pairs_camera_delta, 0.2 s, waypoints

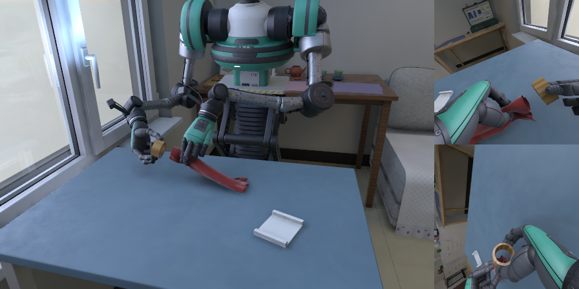R -190 12 989, 77 25 -58, -34 94 -5, 45, tips 15 15 124, 24 75 125, 6 75 125, -10 42 56, -22 42 51. L -95 45 964, -29 84 45, 26 -39 88, 1, tips 14 -33 126, 23 -50 125, 7 -50 127, -10 -43 56, -22 -42 51. Base. Camera 478, -3 -92 -39

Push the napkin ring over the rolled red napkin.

R: grip=-15 thumb thumb_x=+1 thumb_y=+18 thumb_z=-3 index index_x=-1 index_y=-9 index_z=-2 middle middle_x=+0 middle_y=-10 middle_z=-3 ring ring_x=+0 ring_y=+0 ring_z=+0 little little_x=+0 little_y=+0 little_z=+0 | L: position x=+0 y=+0 z=+0 grip=-1 thumb thumb_x=+2 thumb_y=-19 thumb_z=-6 index index_x=-1 index_y=+5 index_z=-2 middle middle_x=-1 middle_y=+9 middle_z=-4 ring ring_x=+0 ring_y=+0 ring_z=+0 little little_x=+0 little_y=+0 little_z=+0 | base forward=+0 left=+0 turn_left=+0.0
